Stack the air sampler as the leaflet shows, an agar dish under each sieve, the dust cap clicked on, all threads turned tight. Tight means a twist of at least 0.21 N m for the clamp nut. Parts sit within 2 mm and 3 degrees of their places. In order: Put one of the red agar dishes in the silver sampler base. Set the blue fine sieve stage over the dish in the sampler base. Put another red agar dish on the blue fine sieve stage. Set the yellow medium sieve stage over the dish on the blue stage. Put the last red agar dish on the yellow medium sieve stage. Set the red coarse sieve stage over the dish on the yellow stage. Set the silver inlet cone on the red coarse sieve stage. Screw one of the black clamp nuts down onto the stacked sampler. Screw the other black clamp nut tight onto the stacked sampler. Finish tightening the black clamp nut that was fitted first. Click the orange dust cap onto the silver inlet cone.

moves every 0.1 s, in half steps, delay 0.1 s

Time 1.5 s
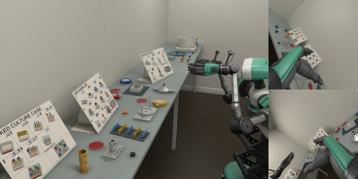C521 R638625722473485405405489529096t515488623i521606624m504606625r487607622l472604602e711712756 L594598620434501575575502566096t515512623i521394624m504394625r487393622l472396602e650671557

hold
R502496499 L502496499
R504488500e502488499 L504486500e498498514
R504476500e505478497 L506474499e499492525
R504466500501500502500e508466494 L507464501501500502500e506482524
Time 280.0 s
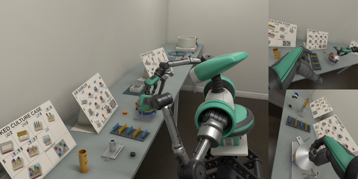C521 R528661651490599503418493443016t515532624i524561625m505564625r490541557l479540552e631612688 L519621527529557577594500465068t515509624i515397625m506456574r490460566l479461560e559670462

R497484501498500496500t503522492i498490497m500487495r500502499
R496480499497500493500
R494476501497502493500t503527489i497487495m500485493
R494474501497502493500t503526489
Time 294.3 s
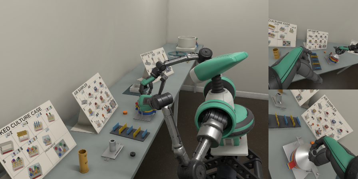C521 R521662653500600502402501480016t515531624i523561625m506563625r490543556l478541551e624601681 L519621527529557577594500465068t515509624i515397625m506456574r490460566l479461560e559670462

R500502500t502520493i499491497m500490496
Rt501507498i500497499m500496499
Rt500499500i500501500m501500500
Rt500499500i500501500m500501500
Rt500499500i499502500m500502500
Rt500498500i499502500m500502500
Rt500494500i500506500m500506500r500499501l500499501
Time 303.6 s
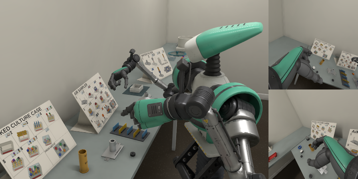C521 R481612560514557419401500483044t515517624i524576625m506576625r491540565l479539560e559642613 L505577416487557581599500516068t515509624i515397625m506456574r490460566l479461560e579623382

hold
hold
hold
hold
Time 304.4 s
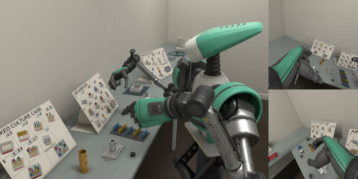C521 R481612560514557419401500483044t515517624i524576625m506576625r491540565l479539560e559642613 L505577416487557581599500516068t515509624i515397625m506456574r490460566l479461560e579623382

E550574
E540560
hold
hold
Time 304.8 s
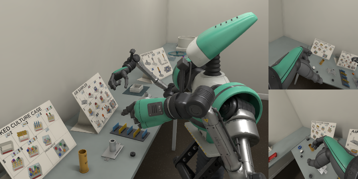C521 R481612560514557419401500483044t515517624i524576625m506576625r491540565l479539560e559642613 L505577416487557581599500516068t515509624i515397625m506456574r490460566l479461560e579623382

hold
hold
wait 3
Rt500499500i500502501m500499500
Rt500492501i498510502m499489495
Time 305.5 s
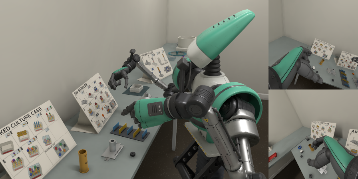C521 R481612560514557419401500483044t515517624i524576625m506576625r491540565l479539560e559642613 L505577416487557581599500516068t515509624i515397625m506456574r490460566l479461560e579623382

Rt500482501i495520501m499472476
Rt500475499i493524498m500472461
Rt500479498i494518497m501483460
Rm501496478
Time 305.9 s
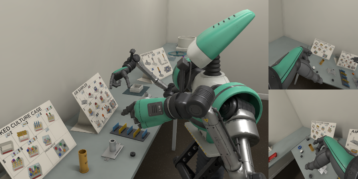C521 R481611559514557419401500483062t515496625i518600625m505546592r491540565l479539560e559642613 L505577416487557581599500516068t515509624i515397625m506456574r490460566l479461560e579623382

Rm500498492
Rm500499495
Rt500503501i500499500 L500500500
R499512486505496503500t500510501i499494501 L500512500
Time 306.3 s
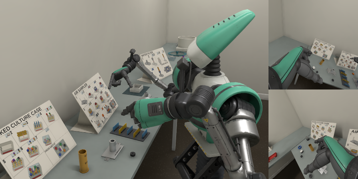C521 R481611559514557419401500483070t515489623i515604624m506543575r491540565l479539560e559642613 L505577416487557581599500516068t515509624i515397625m506456574r490460566l479461560e579623382

R495530464510492506500t500515501i499490501 L500534500
R492546442515486511500t500512500i500490500 L500552502
R491556428520482514500t500511500 L500566502
R491562422522482513500t500512500i500492499 L500572500
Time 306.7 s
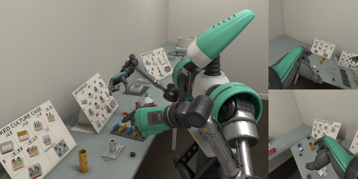C521 R479619551517565426403496475049t515504624i515591626m506543574r491540565l479539560e559642612 L505585416487557581599500516068t515509624i515397625m506456574r490460566l479461560e580629385

R491564422524482513500t500514500i500489500 L499572502
R491564422524482515500i500488500 L499570502
R491566422522482515500t500502500i500490500 L500570502
R491566422522482515500t500501500i500495500 L500570502
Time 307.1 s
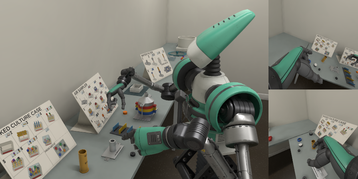C521 R478633534519578441408492460028t515518624i515579625m506543574r491540565l479539560e554640612 L505601416487557581599500516068t515509624i515397625m506456574r490460566l479461560e584641392

R492566424522482515500t500502500i500497500 L500572502
R492566424522482515500i500495499e458518461 L499570502
R491566422522482515500t502515497i502483496m500500498r499500498l500500498 L499570502
R491568422522482513500t500505499i500495499m500501500r499500500l500500499 L500570502
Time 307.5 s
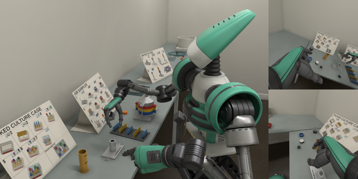C521 R476647518518589457416491446023t515520624i515572625m506543574r490540565l479539560e545641607 L505616417487557581599500516068t515509624i515397625m506456574r490460566l479461560e590649400

R493568421522482513500t500497500i499506501r500500501l500500501 L500570502
R493568421520482516500i499510502m500500502l500500501 L500568502
R494568423520480516500 L500570502
R494570423522482513500 L499568502
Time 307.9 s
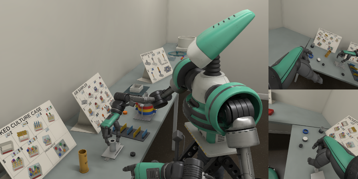C521 R474662502513596474425492434023t515520624i515574625m506544574r490540566l479539560e536646596 L505632417487557581599500516068t515509624i515397625m506456574r490460566l479461560e596655408

R494570423522482513500 L499568502
R492572426520482514500 L500568502500500502500
R493572428520482514500 L500566502
R495566437517484512500 L500556502
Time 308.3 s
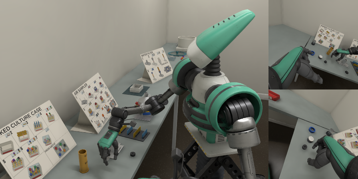C521 R472679484506600493437498422024t515520624i515574625m506543575r490540566l479539560e528649578 L505648418487557581599500516068t515509624i515397625m506456574r490460566l479461560e602659416

R496554451513488511500 L500542502
R499538471508494506500 L500526502
R499522486503498503500 L500512502
R499510496
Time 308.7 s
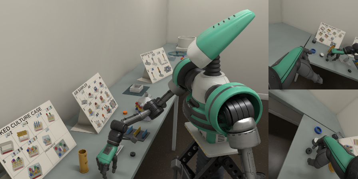C521 R471687477501600500442500419024t515520624i515574625m506543575r490540566l479539560e526650571 L505655418487557581599500516068t515509624i515397625m506456574r490460566l479461560e604660419

R500504500 L500500500
hold
hold
hold
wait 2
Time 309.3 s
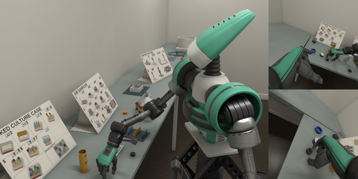C521 R471688477500600500442500419024t515520624i515574625m506543575r490540566l479539560e527651571 L505655418487557581599500516068t515509624i515397625m506456574r490460566l479461560e604660419

R500500500
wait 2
R500500498
R496502491
R494506485
R494518485
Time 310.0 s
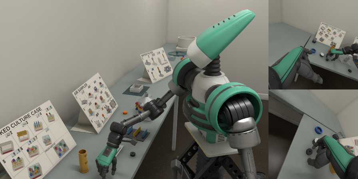C521 R470688476500600500442500419024t515520624i515574625m506543575r490540566l479539560e526651570 L505655418487557581599500516068t515509624i515397625m506456574r490460566l479461560e604660419

R495528489
R499526494
R500518498
R500510502
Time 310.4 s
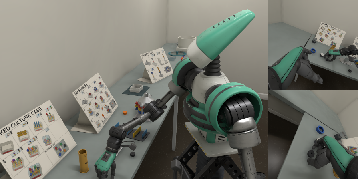C521 R469693474500600500442500418024t515520624i515574625m506543575r490540566l479539560e526651567 L505655418487557581599500516068t515509624i515397625m506456574r490460566l479461560e604660419

hold
hold
Rt500503500i500498500
Rt500505500i500496500
hold
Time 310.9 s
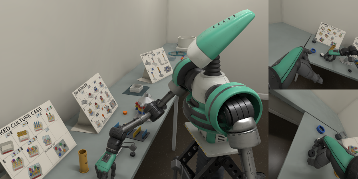C521 R469694474500600500442500418024t515520624i515574625m506543575r490540566l479539560e527651567 L505655418487557581599500516068t515509624i515397625m506456574r490460566l479461560e604660419

Rt500504500i500496500
Ri500496500
Rt500503500i500496500
Rt500503500i500495500
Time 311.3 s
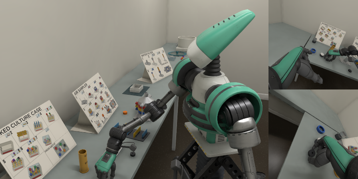C521 R469694474500600499442500418016t515525624i515570625m506543575r490540566l479539560e527651567 L505655418487557581599500516068t515509624i515397625m506456574r490460566l479461560e604660419

Rt500503500i500495500
Rt500503500i500495500
Rt500499500i500499500
Rt500505499i501494498m500500499r500500499l500500499
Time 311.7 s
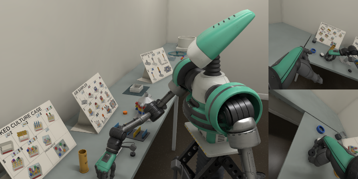C521 R469694474500600499442500418012t515528624i515567626m506543575r490540566l479539560e527651567 L505655418487557581599500516068t515509624i515397625m506456574r490460566l479461560e604660419

Rt500510497i501489496m500500497r500500497l501500497
Rt501514496i502487496
Rm500500497r500500497l501501497
Rm500500497r500500497
